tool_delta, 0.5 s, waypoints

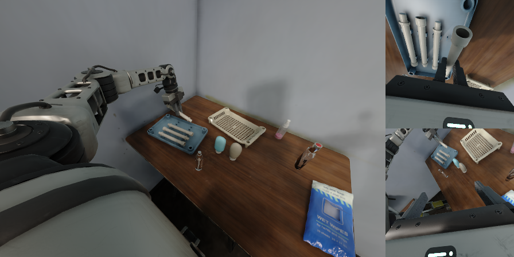R 318 154 111, -54 62 56, 84 34 43, 110. L -74 411 565, 22 97 -11, 52 -2 85, 16. Base. Head 39 43. Camera 506, 0 69 73, 100 0 0

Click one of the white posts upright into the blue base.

R500500500 L535504459498566508484 B500500500
